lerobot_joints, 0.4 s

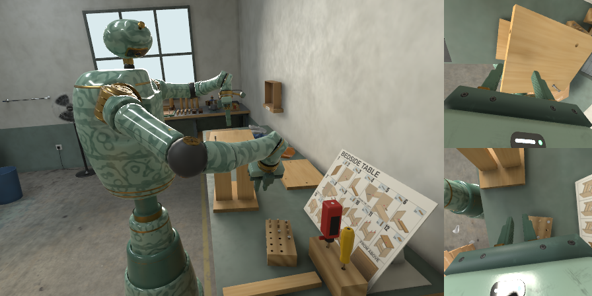R joints 65 48 -76 87 121 -84 143, 469 -209 1012, -7 45 -89, 100 7 -5, 19. L joints 78 54 -68 116 127 -106 -91, 407 186 1162, 1 -29 -96, -8 -95 29, 60. Torso joints 462. Base. Camera 284 -994 1443, 7 94 -32, 99 -9 -7
{"right_j1.pos": 64.8, "right_j2.pos": 48.3, "right_j3.pos": -75.5, "right_j4.pos": 87.3, "right_j5.pos": 121.5, "right_j6.pos": -83.6, "right_j7.pos": 142.8, "right_grip.pos": 17, "left_j1.pos": 77.8, "left_j2.pos": 53.6, "left_j3.pos": -68.5, "left_j4.pos": 115.8, "left_j5.pos": 127.3, "left_j6.pos": -105.6, "left_j7.pos": -90.5, "left_grip.pos": 55, "t1.pos": 462.4, "forward.pos": 0.0, "left.pos": 0.0, "turn_left.pos": 0.0}

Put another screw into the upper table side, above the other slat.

{"right_j1.pos": 57.2, "right_j2.pos": 46.8, "right_j3.pos": -73.8, "right_j4.pos": 72.6, "right_j5.pos": 114.2, "right_j6.pos": -72.0, "right_j7.pos": 136.1, "right_grip.pos": 17, "left_j1.pos": 77.8, "left_j2.pos": 53.6, "left_j3.pos": -68.5, "left_j4.pos": 115.8, "left_j5.pos": 127.3, "left_j6.pos": -105.6, "left_j7.pos": -90.5, "left_grip.pos": 55, "t1.pos": 462.4, "forward.pos": -0.1, "left.pos": 0.0, "turn_left.pos": 0.0}
